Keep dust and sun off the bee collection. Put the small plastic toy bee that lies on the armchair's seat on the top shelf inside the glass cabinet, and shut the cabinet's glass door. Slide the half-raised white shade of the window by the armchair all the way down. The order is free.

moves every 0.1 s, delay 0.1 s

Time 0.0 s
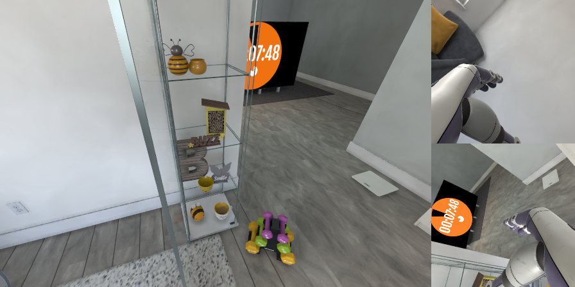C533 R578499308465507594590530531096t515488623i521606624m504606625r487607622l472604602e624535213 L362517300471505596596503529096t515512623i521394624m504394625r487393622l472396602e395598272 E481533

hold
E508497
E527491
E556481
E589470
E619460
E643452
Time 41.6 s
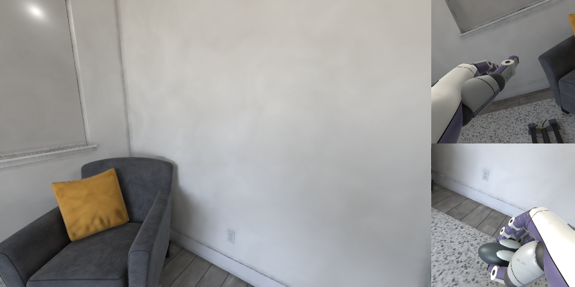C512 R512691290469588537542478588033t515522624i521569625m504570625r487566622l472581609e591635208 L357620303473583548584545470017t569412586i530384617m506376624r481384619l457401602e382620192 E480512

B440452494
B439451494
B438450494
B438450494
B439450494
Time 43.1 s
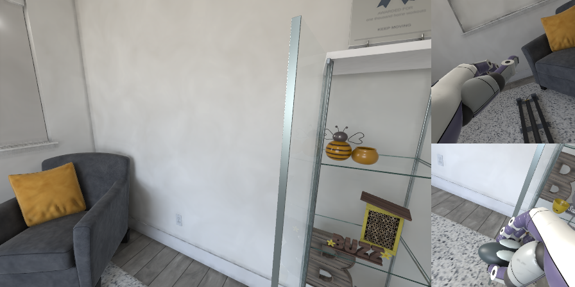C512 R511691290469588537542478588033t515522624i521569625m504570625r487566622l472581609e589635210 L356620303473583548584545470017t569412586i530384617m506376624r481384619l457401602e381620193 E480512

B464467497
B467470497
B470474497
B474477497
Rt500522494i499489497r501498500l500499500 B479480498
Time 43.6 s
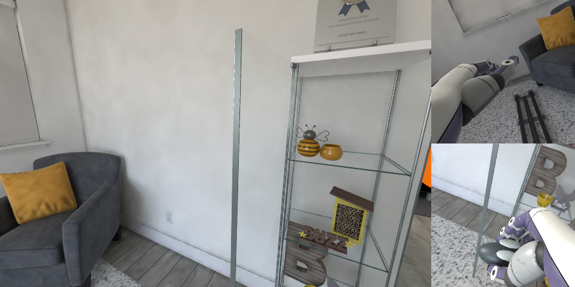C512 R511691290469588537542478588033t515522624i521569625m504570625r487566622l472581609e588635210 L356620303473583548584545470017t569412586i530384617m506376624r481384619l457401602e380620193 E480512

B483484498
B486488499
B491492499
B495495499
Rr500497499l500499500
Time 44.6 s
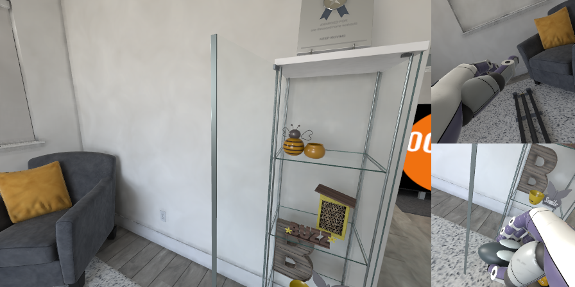C512 R512691290469588537542478588033t515522624i521569625m504570625r488566622l472579609e587635211 L357620303473583548584545470017t569412586i530384617m506376624r481384619l457401602e379620194 E480512

hold
Rl500498500
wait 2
R508493513500501500500
R516486526500503500500l501498500
R524478541500504500500
R527476546500505500500e513504523
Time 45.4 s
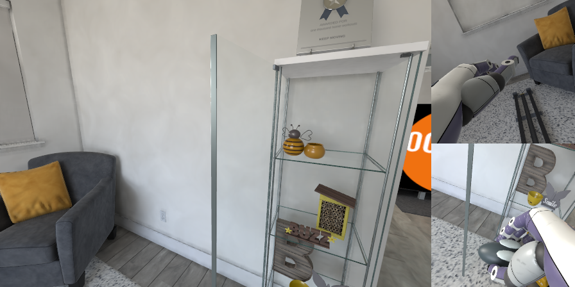C512 R514688294470588537543477587033t515522624i521569625m504570625r488566622l472576609e588635212 L357620303473583548584545470017t569412586i530384617m506376624r481384619l457401602e379620194 E480512

R530473550500505500500e515504528
R530473550500505500500e514504530
R530471549500505500500e513503531
R530471549500505500500e513503533
R531470549500506499500e513502535
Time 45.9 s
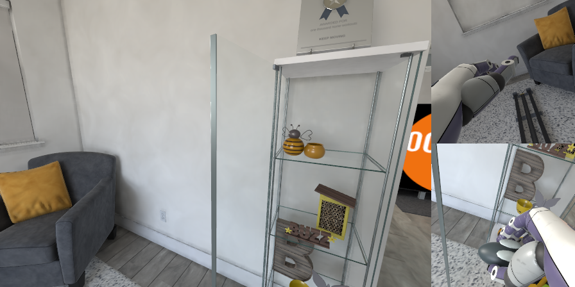C512 R529675318473588539550478584033t515522624i521569625m504570625r488566622l473575609e596637228 L357620303473583548584545470017t569412586i530384617m506376624r481384619l457401602e379620194 E480512

R532470548501506499500e512500536
R531468547501506499500e512498536
R531467546500505500500e512496537
R531465544500505500500e511495537
R532464543500506500500e511493537
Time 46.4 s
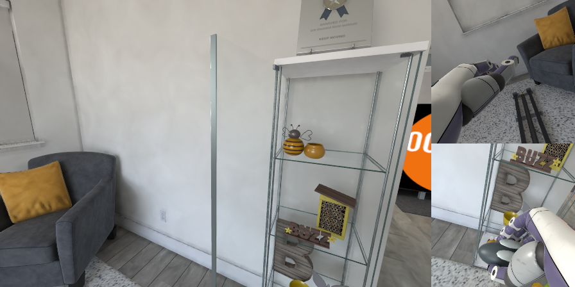C512 R543662338476588542557478579033t515522624i521569625m504570625r488566622l473575609e601637241 L357620303473583548584545470017t569412586i530384617m506376624r481384619l457401602e379620194 E480512

R532463541500506500500e510492536
R533461541500506500500e510490536
R533460539500506499500e510488536
R533458537501506499500e509486535
R533456534501506499500e508484534
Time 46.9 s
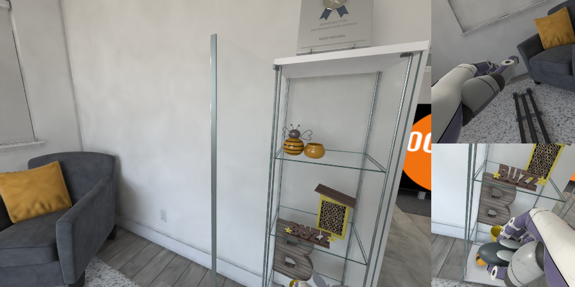C512 R559644358480588543564478574033t515522624i521569625m504570625r488566622l473575609e606632258 L357620303473583548584545470017t569412586i530384617m506376624r481384619l457401602e379620194 E480512

R533455531500506500500e508483532
R532452529500506500500e508481533
R532451527500506500500e508479532
R532450524501506499500e508477530
R533449522501506500500e508474528
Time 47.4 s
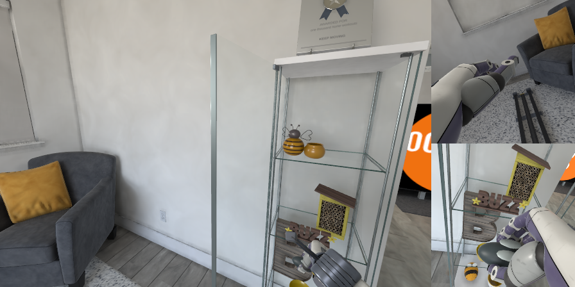C512 R574623372484588545570478568033t515522624i521569625m504570625r488566622l473575609e610624274 L357620303473583548584545470017t569412586i530384617m506376624r481384619l457401602e379620194 E480512

R532448519500506500500
R532446517500506500500
R531445515500506499500
R531444513500506500500
R530444510500506500500e509462521
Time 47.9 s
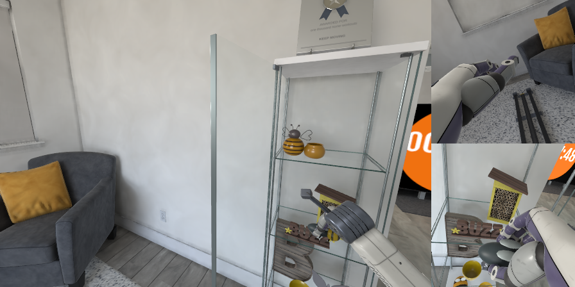C512 R590599381489588547576477560033t515522624i521569625m504570625r488566622l473575609e614611287 L357620303473583548584545470017t569412586i530384617m506376624r481384619l457401602e379620194 E480512

R530443508501506500500e508461519
R530444506501506499500
R530442506501506500500
R529443505500505500500
R529442504500505500500
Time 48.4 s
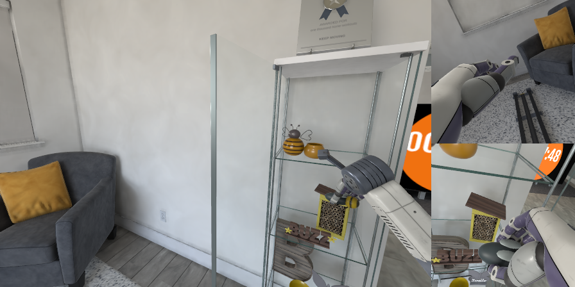C512 R605569385494588548582477552033t515522624i521569625m504570625r488566622l473575609e617590298 L357620303473583548584545470017t569412586i530384617m506376624r481384619l457401602e379620194 E480512

R529444503500505500500
R528446505501505500500
R527454511501505500500
R526463519501504499500
R525476527
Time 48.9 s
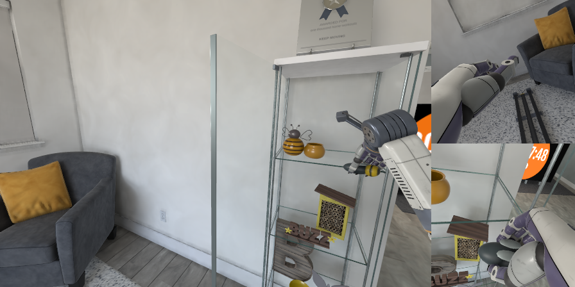C512 R618547387497588548586478546033t515522624i521569625m504570625r488566622l473575609e613578306 L357620303473583548584545470017t569412586i530384617m506376624r481384619l457401602e379620194 E480512

R523486534501502500500
R522496540
R522501546
R522504548501500499500
R521505548
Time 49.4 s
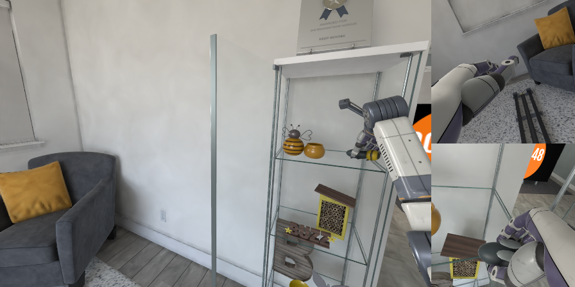C512 R629540402498588548587478544033t515522624i521569625m504570625r488566622l473575609e604568316 L357620303473583548584545470017t569412586i530384617m506376624r481384619l457401602e379620194 E480512

R518507541
R514510533
R509512521
R505513513
R503515507
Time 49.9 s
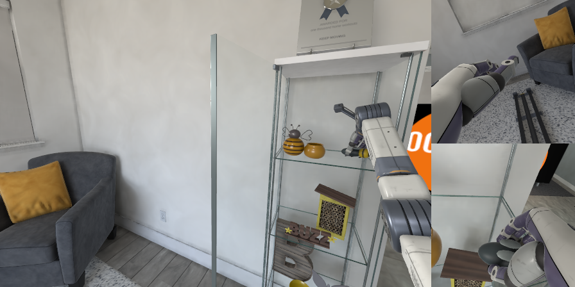C512 R637544419498588548587478544033t515522624i521569625m504570625r488566622l473575609e594556321 L357620303473583548584545470017t569412586i530384617m506376624r481384619l457401602e379620194 E480512

R502517505
R501518503
R501517502
R500511501
R500505500
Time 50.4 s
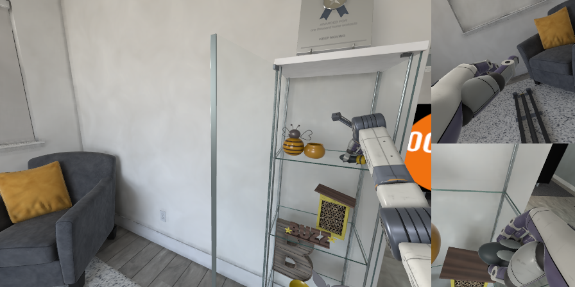C512 R638551422499588548587477544033t515522624i521569625m504570625r488566622l473575609e595561321 L357620303473583548584545470017t569412586i530384617m506376624r481384619l457401602e379620194 E480512

hold
hold
Rt500516496i499492498m500495498l500499500
Rt500506499i500497500m500498500r500499500l500499500
Rt500499500i500501500m500501500r500501500l500501500
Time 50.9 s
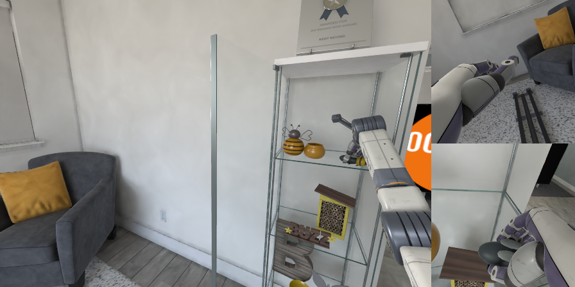C512 R638552422499587549587476544033t515522624i521569625m504571625r488566622l473574609e596562321 L357620303473583548584545470017t569412586i530384617m506376624r481384619l457401602e379620194 E480512

Rt500497500i500503500m500503500r500504500l500504500
Rt500496500i500505500m500505500r500506500l500506500
Rt500494500i500508500m500507500r500512500l500505500
Ri500506500m500505500
Rt499494500m500502500
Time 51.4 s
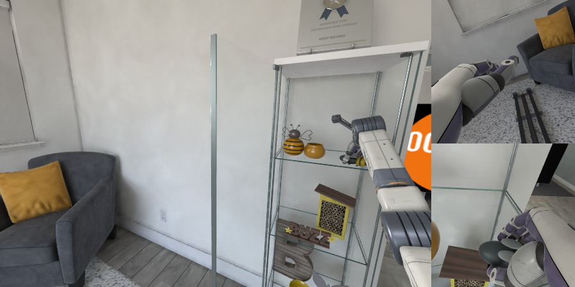C512 R638553422499587548587477544045t516517624i521577625m504577625r488576622l473580609e596562321 L357620303473583548584545470017t569412586i530384617m506376624r481384619l457401602e379620194 E480512

R500499500t499491500i500505500m500504500r500505499l500505500
R500489498t499490500i500505500m500505500r500505500l500504500
R500478495t499490500i500505500m500505500r500505500l500505500
R499470490500500500500t500490500i500509500m500509500r500509500l500508499
R496471485t500495500m500508500
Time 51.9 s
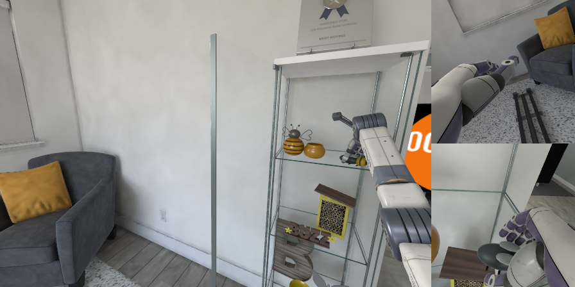C512 R638549421499588548587477544061t515507624i521583625m504583625r488584622l473585609e595560321 L357620303473583548584545470017t569412586i530384617m506376624r481384619l457401602e379620194 E480512

R491478474t500499500
R485486464l500501500e522524489
R478493453e531533482
R474496446e531531479 Le500500499
R471499443e528527477
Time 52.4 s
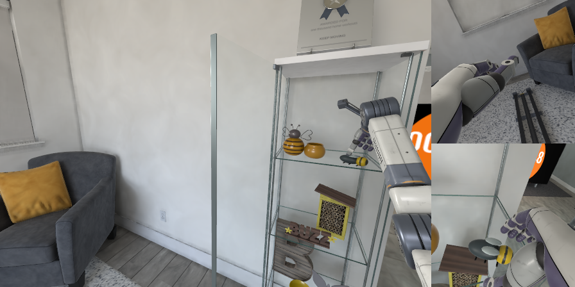C512 R633539408499587549587477543073t515503624i521591626m504591625r488591622l473592608e601564317 L357620303473583548584545470017t569412586i530384617m506376624r481384619l457401602e379620194 E480512

R472502444t500495500i500506500m500505500r500506500l500506498
R475509449t500485499i500513500m500516500r500513500l499513494
R479517456
R485527465499499501500i500508499r500508500 L501497502501503497500
R489533473499498501500r500504500e528513463 L502494503502506495500
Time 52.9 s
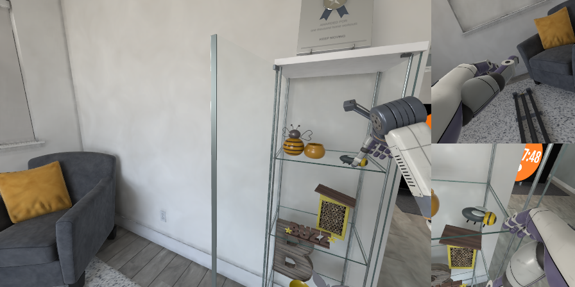C512 R621542384499587549587476543096t515490623i521602625m504604626r487602622l472603603e614576306 L357620303473583548584545470017t569412586i530384617m506376624r481384619l457401602e379620194 E480512

R492537480e523516466 L503491505503508492500
R493538484499498500500r500501500e510527478 L503489505504509492500
R495541488499498500500e498540489 L503488506504510491500
R496547490 L503488507504511490500
R497555488499498500500 L504487508505513488500
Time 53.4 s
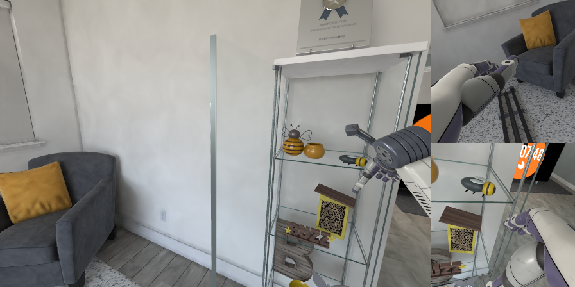C512 R616558374498587549586477545096t515488623i521604625m504607625r487607622l472604602e621587294 L358616305489583554585537461017t569412586i530384617m506376624r481384619l457401602e377617192 E480512

R497560485 L505485508506514486500
R497562484499498500500 L505484508506515486500e493485494
R497562485 L505483509506515486500
R497563485499498500500 L504484510506515486500
R496563485e481547459 L505485510506515486500
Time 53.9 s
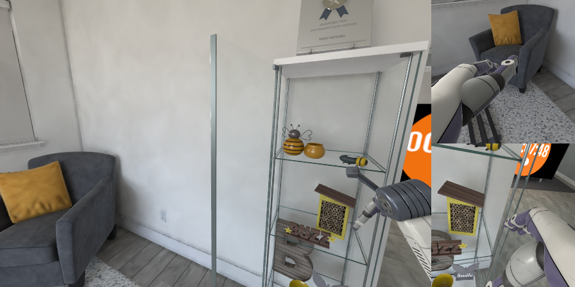C512 R615586368496588548585477548096t515488623i521604625m504607625r487607622l472604602e613614284 L362610309519578560580523445017t569412586i530384617m506376624r481384619l457401602e374611189 E480512

R496562485500498500500e481542456 L505485510506515486500
R496562486e480537454 L505484509507515486500
R497562485500498501500e477533453 L505485510506515485500
R496563485e476528451 L505485510506515485500
R496562485500498500500 L505486511506515486500
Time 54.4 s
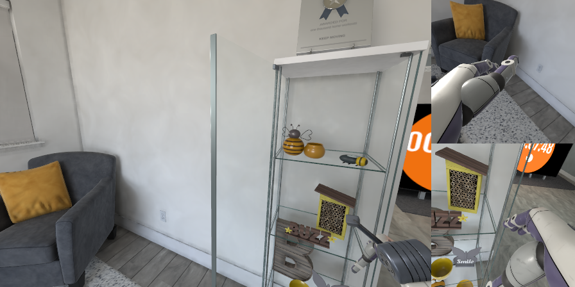C512 R613618360495588548583478551096t515488623i521604625m504607625r487607622l472604602e601636259 L366601314553562557567511426017t569412586i530384617m506376624r481384619l457401602e370606194 E480512

R496562486 L505486510506515486500
R496561486500498500500 L506486510506515486500
R497555487e480510463 L505487509505513487500
R497545489 L505490508505510490500
R499528493500499500500 L503493505503506494500
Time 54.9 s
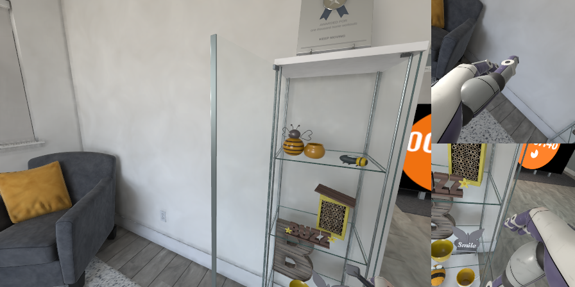C512 R611643354493588547582478553096t515488623i521604625m504607625r487607622l472604602e592643243 L369594318575545548551505414017t569412586i530384617m506376624r481384619l457401602e370609203 E480512

L502497503502503497500
R500503499
hold
hold
B500500499
B500500494
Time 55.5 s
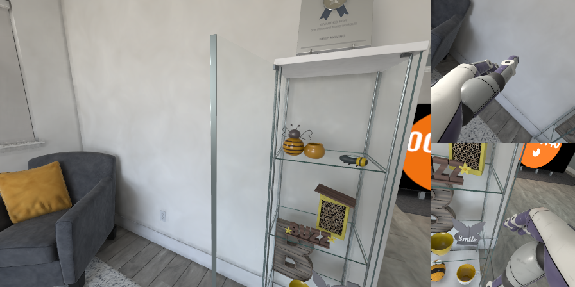C512 R610651353493588547581478553096t515488623i521604625m504607625r487607622l472604602e589644238 L370592319581539545546505412017t569412586i530384617m506376624r481384619l457401602e370611207 E480512

B500500484
B500500472
B500500461
B500500450
B500500442
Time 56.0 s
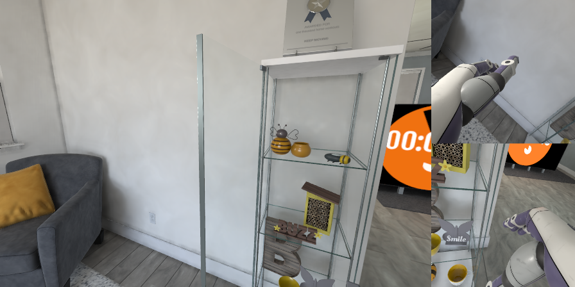C512 R611650353493588547582478553096t515488623i521604625m504607625r487607622l472604602e590644236 L370592319581539545546505412017t569412586i530384617m506376624r481384619l457401602e370611209 E480512

B500500433
B500500427
B500500422
B500500419
B500500417
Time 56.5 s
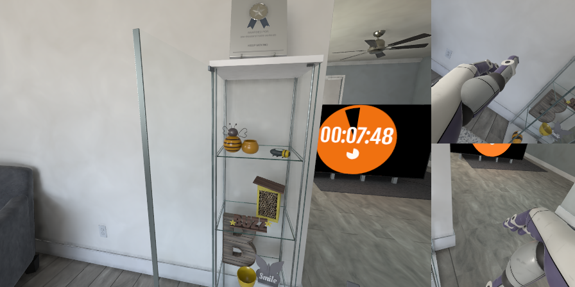C512 R611650353493588547581478553096t515488623i521604625m504607625r487607622l472604602e590643235 L370592319581539544546505412017t569412586i530384617m506376624r481384619l457401602e370611211 E480512

B500500417
B500500417
B500500421
B500500425
B500500431
